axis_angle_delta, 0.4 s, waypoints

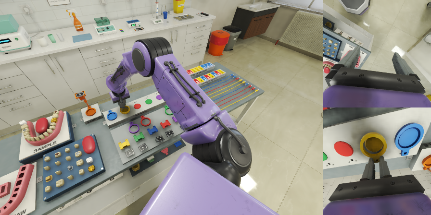R 631 -365 47, 24 -10 -97, 38 93 0, 17. L 380 448 343, 0 0 -100, 0 100 0, 94. Base. Head -53 48. Camera 98 -62 650, 40 -53 -75, -80 -61 0

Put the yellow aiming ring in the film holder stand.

right position: 0.2 0.1 -0.7; rotation: 0.40 -0.59 -0.71 0.7; gripper: 1.3
left position: 0.0 0.0 0.0
base: 0.0 0.0 0.0
